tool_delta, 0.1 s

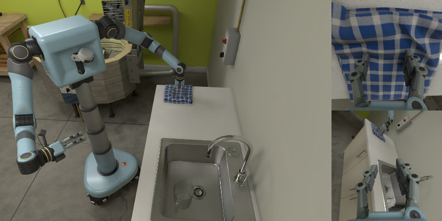R -398 788 671, 60 25 76, 60 -77 -22, 41. L 94 1109 1388, -4 99 -12, -99 -2 13, 70. Camera 2031, -1 68 74, 100 1 0

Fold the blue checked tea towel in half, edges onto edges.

R500500500 L520499504500501500500
